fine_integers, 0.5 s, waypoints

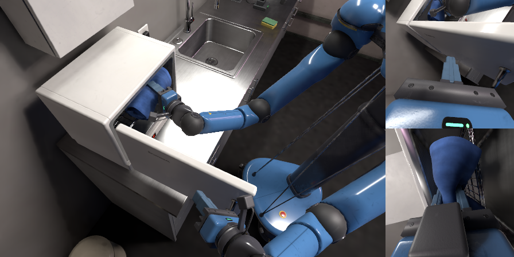R 761 -296 267, 41 -91 -9, 1 10 -99, 31. L 719 138 301, 21 -85 -49, -77 17 -62, 0. Camera 797 285 853, -18 -53 -83, -96 28 3
76062,-29563,26717,-3896,20727,-18725,3060,71873,13849,30057,12219,-21783,14162,0

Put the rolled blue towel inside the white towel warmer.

79634,-32914,25645,-3978,20774,-18632,2225,71826,13855,30087,12213,-21783,14164,0
